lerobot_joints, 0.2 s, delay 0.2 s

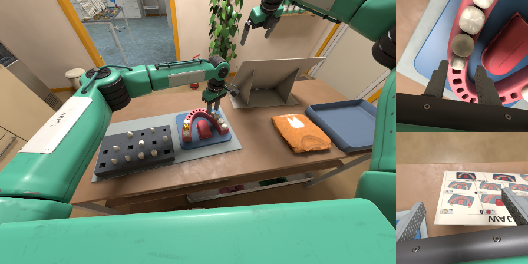R joints 116 31 -108 59 -82 77 11, 821 -309 341, 42 -4 -91, 23 -96 15, 110. L joints 91 0 -93 70 92 -87 -74, 620 -110 100, -1 0 -100, -58 81 1, 38. Torso joints 523. Base. Camera 132 -7 547, 62 -4 -78, -6 -100 0
{"right_j1.pos": 116.3, "right_j2.pos": 30.9, "right_j3.pos": -108.2, "right_j4.pos": 58.6, "right_j5.pos": -82.1, "right_j6.pos": 76.5, "right_j7.pos": 11.2, "right_grip.pos": 100, "left_j1.pos": 91.2, "left_j2.pos": 0.1, "left_j3.pos": -93.4, "left_j4.pos": 70.0, "left_j5.pos": 92.4, "left_j6.pos": -87.3, "left_j7.pos": -74.4, "left_grip.pos": 35, "t1.pos": 522.6, "forward.pos": 0.0, "left.pos": 0.0, "turn_left.pos": 0.0}

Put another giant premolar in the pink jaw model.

{"right_j1.pos": 116.4, "right_j2.pos": 30.8, "right_j3.pos": -108.2, "right_j4.pos": 58.4, "right_j5.pos": -82.0, "right_j6.pos": 76.6, "right_j7.pos": 11.1, "right_grip.pos": 100, "left_j1.pos": 93.3, "left_j2.pos": 11.3, "left_j3.pos": -93.8, "left_j4.pos": 88.2, "left_j5.pos": 93.7, "left_j6.pos": -87.1, "left_j7.pos": -51.7, "left_grip.pos": 35, "t1.pos": 521.0, "forward.pos": -0.1, "left.pos": 0.0, "turn_left.pos": 0.0}
